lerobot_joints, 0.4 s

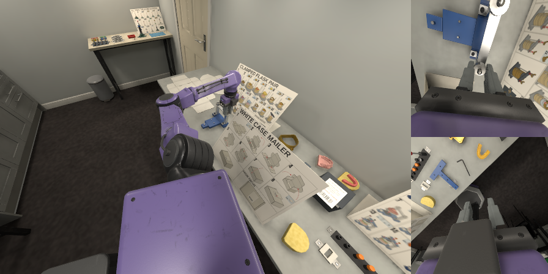R joints 155 81 51 110 -16 -143 102, 401 -403 351, 1 0 -100, -29 -96 0, 35. L joints 137 108 47 87 -66 -113 -52, 352 649 114, 0 -1 -100, 95 30 0, 25. Torso joints 814. Base. Head 76 52. Camera 69 72 673, 15 60 -79, 97 -25 0
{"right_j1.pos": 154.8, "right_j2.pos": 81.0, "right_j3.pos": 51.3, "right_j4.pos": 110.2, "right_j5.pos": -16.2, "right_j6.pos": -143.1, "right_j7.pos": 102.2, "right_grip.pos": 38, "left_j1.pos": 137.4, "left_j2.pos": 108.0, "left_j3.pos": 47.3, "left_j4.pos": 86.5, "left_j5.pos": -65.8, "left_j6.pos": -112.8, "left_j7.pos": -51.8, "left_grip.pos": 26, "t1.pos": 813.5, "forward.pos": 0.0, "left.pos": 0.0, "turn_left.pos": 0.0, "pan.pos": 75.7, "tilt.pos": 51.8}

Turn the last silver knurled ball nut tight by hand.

{"right_j1.pos": 154.9, "right_j2.pos": 80.9, "right_j3.pos": 51.3, "right_j4.pos": 110.3, "right_j5.pos": -16.2, "right_j6.pos": -143.1, "right_j7.pos": 102.3, "right_grip.pos": 38, "left_j1.pos": 137.9, "left_j2.pos": 107.8, "left_j3.pos": 46.7, "left_j4.pos": 86.3, "left_j5.pos": -66.4, "left_j6.pos": -112.8, "left_j7.pos": -57.4, "left_grip.pos": 0, "t1.pos": 813.5, "forward.pos": 0.0, "left.pos": 0.0, "turn_left.pos": 0.0, "pan.pos": 75.6, "tilt.pos": 51.9}
